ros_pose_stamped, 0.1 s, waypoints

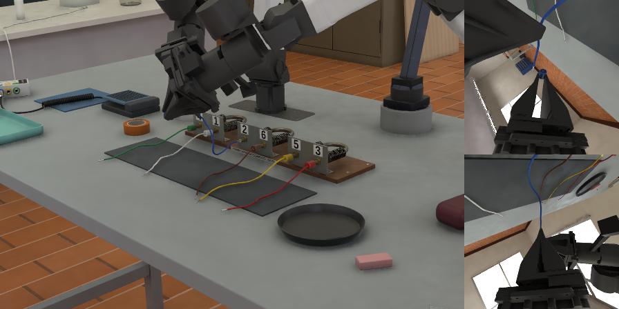R 404 -175 923, 64 53 -56, -42 85 33, 0. L 478 -162 939, 46 -74 -49, 35 66 -67, 11. Camera 1302 758 1293, -68 -65 -33, -68 73 -4
right_pose: {position: {x: 0.4036, y: -0.1746, z: 0.9229}, orientation: {x: -0.129, y: 0.873, z: 0.245, w: 0.401}}
right_gripper: {position: 0.0000}
left_pose: {position: {x: 0.4784, y: -0.1615, z: 0.9394}, orientation: {x: 0.062, y: 0.861, z: -0.410, w: 0.294}}
left_gripper: {position: 0.0108}

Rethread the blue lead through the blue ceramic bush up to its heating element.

right_pose: {position: {x: 0.4061, y: -0.1720, z: 0.9271}, orientation: {x: -0.137, y: 0.865, z: 0.252, w: 0.412}}
left_pose: {position: {x: 0.4805, y: -0.1668, z: 0.9581}, orientation: {x: 0.058, y: 0.847, z: -0.427, w: 0.311}}
left_gripper: {position: 0.0081}
